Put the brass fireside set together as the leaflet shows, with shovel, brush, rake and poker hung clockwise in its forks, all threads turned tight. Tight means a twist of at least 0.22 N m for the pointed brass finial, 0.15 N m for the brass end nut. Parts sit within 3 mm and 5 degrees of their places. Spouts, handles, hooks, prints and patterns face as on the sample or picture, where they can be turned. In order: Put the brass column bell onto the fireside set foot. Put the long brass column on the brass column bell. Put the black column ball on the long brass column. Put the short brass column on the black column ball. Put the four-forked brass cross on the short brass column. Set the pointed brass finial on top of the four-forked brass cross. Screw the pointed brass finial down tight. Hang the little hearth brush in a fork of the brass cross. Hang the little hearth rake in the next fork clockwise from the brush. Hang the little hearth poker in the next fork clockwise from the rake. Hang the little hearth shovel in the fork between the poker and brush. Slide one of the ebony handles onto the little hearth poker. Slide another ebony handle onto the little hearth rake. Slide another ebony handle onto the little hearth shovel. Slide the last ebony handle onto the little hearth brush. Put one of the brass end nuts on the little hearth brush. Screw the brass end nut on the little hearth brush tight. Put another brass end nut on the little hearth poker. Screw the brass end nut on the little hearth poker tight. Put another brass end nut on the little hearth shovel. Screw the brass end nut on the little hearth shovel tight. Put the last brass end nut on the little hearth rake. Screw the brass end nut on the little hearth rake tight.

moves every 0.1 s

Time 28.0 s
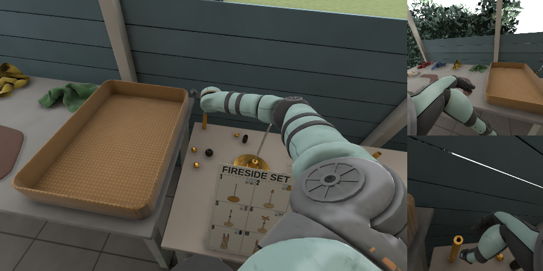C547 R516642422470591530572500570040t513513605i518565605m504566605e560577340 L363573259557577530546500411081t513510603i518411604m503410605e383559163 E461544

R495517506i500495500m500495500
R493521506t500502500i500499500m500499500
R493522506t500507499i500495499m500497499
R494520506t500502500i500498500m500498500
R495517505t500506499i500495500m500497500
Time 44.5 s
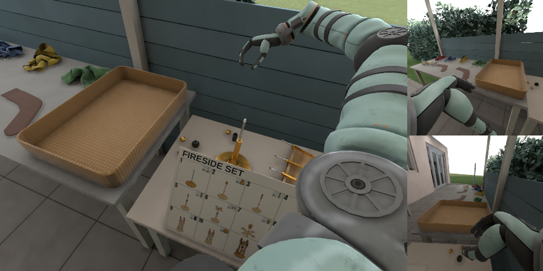C547 R541573398457577452426500567029t512518604i517561605m503560605e583536333 L363573259557577530546500411081t513510603i518411604m503410605e383559163 E461544

R500501499 B501501491
B502503482
B503505473
B504506464
B505507455
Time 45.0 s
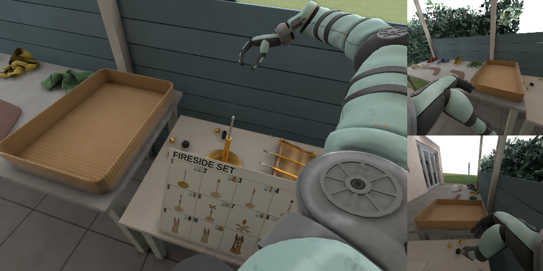C547 R541573398457577452426500567029t512518604i517561605m503560605e582536334 L363573259557577530546500411081t513510603i518411604m503410605e384559161 E461544

B506508448
B507509441
B508510435
B508510430
B509511425
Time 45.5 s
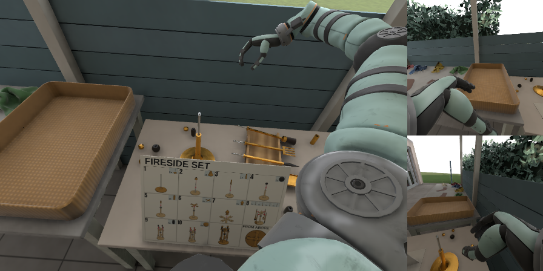C547 R541573398457577452426500567029t512518604i517561605m503560605e583536333 L363573259557577530546500411081t513510603i518411604m503410605e383559163 E461544

B509512422
B509512421
B509512420
B510512420
B510512422
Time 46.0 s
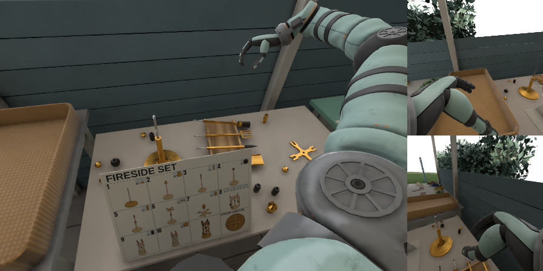C547 R541573398457577452426500567029t512518604i517561605m503560605e581536335 L363573259557577530546500411081t513510603i518411604m503410605e385559160 E461544

B509511424
B508511429
B508510434
B507509439
B506508445
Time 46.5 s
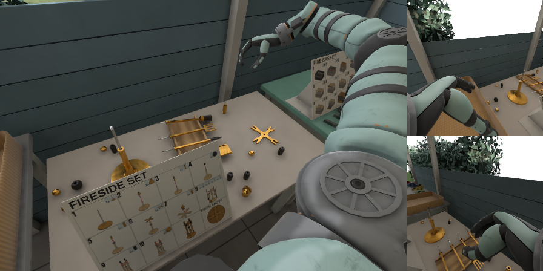C547 R541573398457577452426500567029t512518604i517561605m503560605e582536334 L363573259557577530546500411081t513510603i518411604m503410605e384559161 E461544

R501501499 B505507453
B504506461
B503505470
B503504479
B502502489
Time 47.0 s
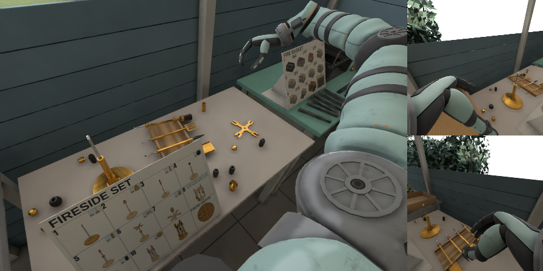C547 R541573398457577452426500567029t512518604i517561605m503560605e583536333 L363573259557577530546500411081t513510603i518411604m503410605e383559163 E461544

hold
hold
hold
hold
hold
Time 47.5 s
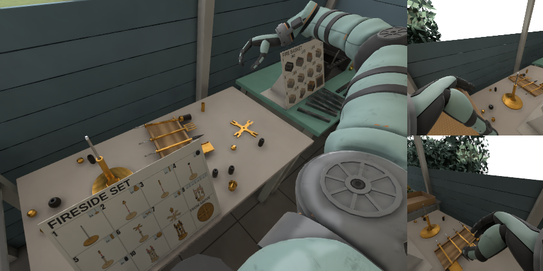C547 R541573398457577452426500567029t512518604i517561605m503560605e583536333 L363573259557577530546500411081t513510603i518411604m503410605e382559163 E461544

hold
hold
hold
L503513508499497501500t500495501i500505501m500505500
L505527518499494501500t500490501i500510501m500511500
L506535524498490502500t500492501i500512501m500512500
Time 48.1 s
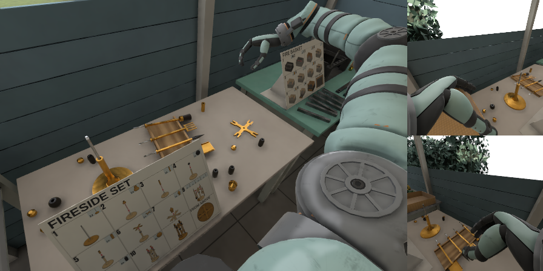C547 R541573398457577452426500567029t512518604i517561605m503560605e583536333 L364579263555577531550499414077t513506604i518417605m504415605e382562165 E461544

L506539527497487503500t500495500i500505500m500505500
L507540529496485503500t500495500i500504500m500505500
L508541529496485503500t500497500i500499500m500501500
L508541529497485504500t500490501i500506500m500504500e497523521
L508540529497485504500t500498500i500501500m500501500e499530525
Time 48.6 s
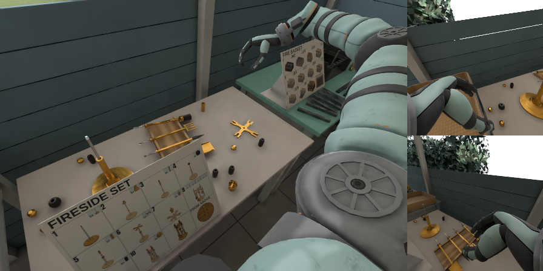C547 R541573398457577452426500567029t512518604i517561605m503560605e583536333 L367599277543582537569497428063t513498605i518423606m504423605e380570173 E461544

L508540529497484503500t500490500i500506500m500504500
L508541529497484503500t500502500i500499500m499500500
L508541529496484504500t500503500m500499500
L508541529496485504500m500499500
L507541530497485504500
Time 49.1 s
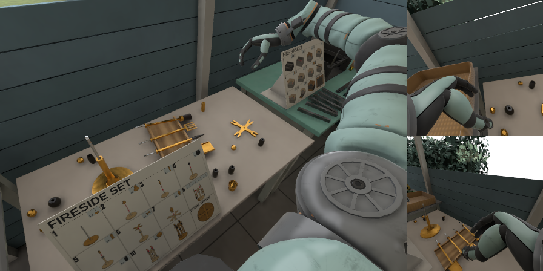C547 R541572398457577452426500567029t512518604i517561605m503560605e584536332 L371623295526587542588497452058t513496605i518425606m503425605e384589191 E461544

L507542529496484504500
L508542528496484503500
L508542527497486503500
L507543526498491503500
L506542524
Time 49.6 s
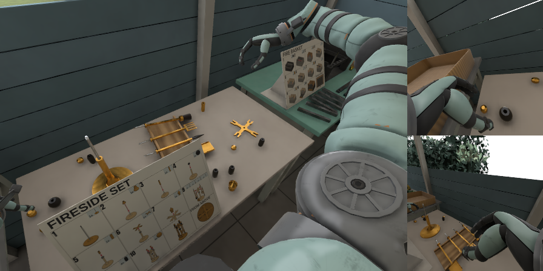C547 R541573398457577452426500567029t512518604i517561605m503560605e584536332 L374645311511590541597500475059t513496605i518425606m503425605e396603212 E461544

L504535518
L502526512e509501518
L501516506
L501509502
L500505500
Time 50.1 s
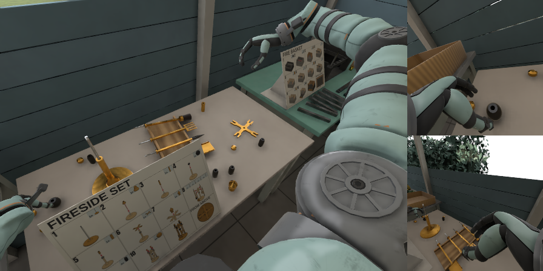C547 R541573398457577452426500567029t512518604i517561605m503560605e584536332 L376657318510591541597500476059t513496605i518425606m503425605e401605221 E461544

hold
L500501499
hold
L500502499t500499500i500501500m500503500
L500509502t500497500i500504500m500505500
L501517506m500505500
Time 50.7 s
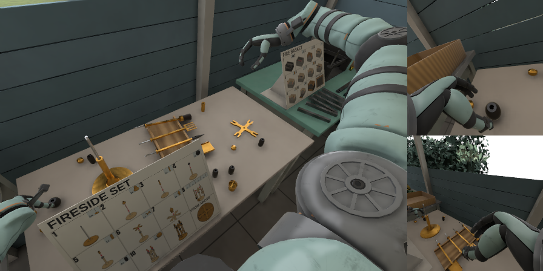C547 R541573398457577452426500567029t512518604i517561605m503560605e584536332 L376660319510591541597500476056t513496605i518426606m503427605e402605222 E461544

L502521508i500504500m500504500
L502521508t500497500i500504500
L502519507
L502516506m500501500
L501509503t500501500
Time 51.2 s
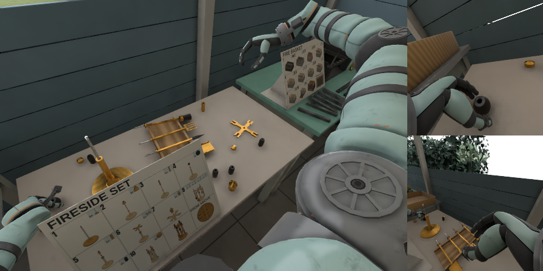C547 R541573398457577452426500567029t512518604i517561605m503560605e584536332 L377669323510591541597500476048t513492605i518432606m503431605e408605230 E461544

L500503500t500496500i500503500m500502500
Lt500500499i500500499m500501500
Lt500499500i500501500m500501500
Lt500494499i500505499m500504499
Lt500495500i500505500m500505500
Lt500495500i500505500m500505500
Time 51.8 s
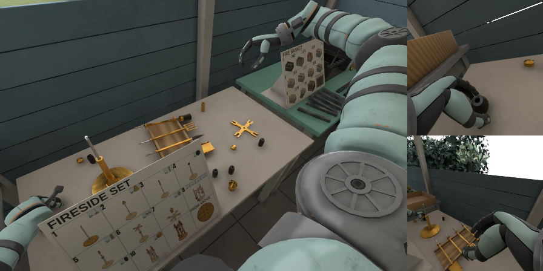C547 R541573398457577452426500567029t512518604i517561605m503560605e583536332 L377670324510591541597500476038t513487604i518437605m503435605e408605231 E461544

Lt500496500i500504500m500504500
Lt500496500i500504500m500505500
Lt500496500i500504500m500505500
Lt500501500i500499500m500505500
Lt500496500i500502500m500501500
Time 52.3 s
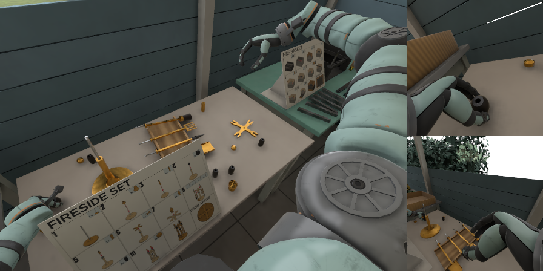C547 R541573398457577452426500567029t512518604i517561605m503560605e583536332 L377670324510591541597500476032t513485605i518440605m503441606e408605231 E461544

Lt500489498i500506499m500501499
Lt500486498i500507499m500502499
Lt500488498
Lt501488498i499509498m500505499
hold
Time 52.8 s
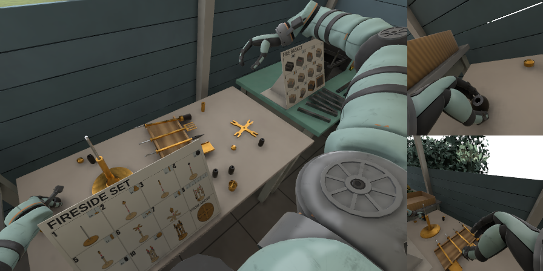C547 R541573398457577452426500567029t512518604i517561605m503560605e583536332 L377670324510591541597500476029t513482605i518440605m503441605e408605231 E461544

hold
hold
L500487499t501487497
L502472500500501499500t501486497i500510498e487495489
L505460501502506499500e481492484
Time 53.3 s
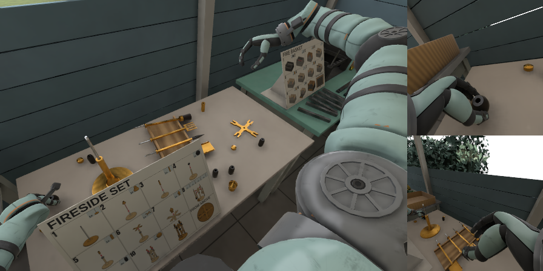C547 R541573398457577452426500567029t512518604i517561605m503560605e583536332 L378664324511591541597500475029t513482605i518441605m503441605e406605229 E461544

L509453502503511500500t501484496i500511497m501505498e479490482
L512450503503513500500t501483496i499512497m501506498e479488485
L515450505503514500500e481485490
L517451506502514500500
L518451507501514499500
